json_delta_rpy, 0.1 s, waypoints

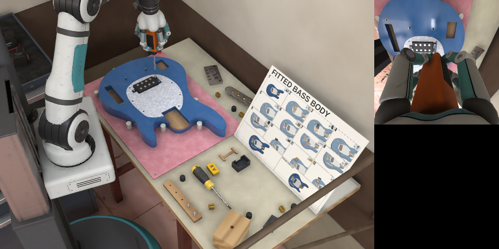R 440 400 218, 1 1 -100, 80 -60 1, 36, tips 0 -30 145, 26 -7 145, 10 21 144, -14 20 145, -25 -8 145. Base. Camera 107 -1004 1354, 21 64 -74, 94 -33 -2

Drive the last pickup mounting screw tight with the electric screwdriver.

{"arm": {"position": {"x": -0.1, "y": 0.3, "z": -3.3}, "rotation": {"roll": 0.4, "pitch": 0.2, "yaw": -0.4}, "grip": 0.14, "thumb": {"thumb_x": 0.0, "thumb_y": 31.2, "thumb_z": -18.3}, "index": {"index_x": -40.5, "index_y": 11.7, "index_z": -31.0}, "middle": {"middle_x": -19.2, "middle_y": -32.7, "middle_z": -29.5}, "ring": {"ring_x": 22.0, "ring_y": -33.0, "ring_z": -31.0}, "little": {"little_x": 40.0, "little_y": 12.0, "little_z": -31.0}}, "base": {"forward": -0.7, "left": -0.1, "turn_left": 0.0}}
